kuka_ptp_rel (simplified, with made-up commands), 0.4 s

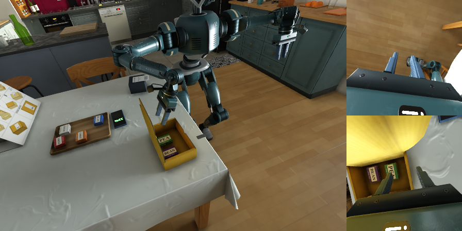R joints 99 63 -105 103 71 -97 127, 455 -417 868, 2 -43 -90, -100 -3 -1, 63. L joints 94 78 -76 122 94 -99 44, 378 337 961, 14 1 -99, -1 -100 -1, 33. Torso joints 301. Base. Camera 1044 -530 1392, -72 22 -66, 36 93 -9

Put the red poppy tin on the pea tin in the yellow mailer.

R: PTP_REL {A1 0.79, A2 14.29, A3 0.07, A4 19.63, A5 -2.34, A6 -4.04, A7 4.83}
R: GRIP(70.2)
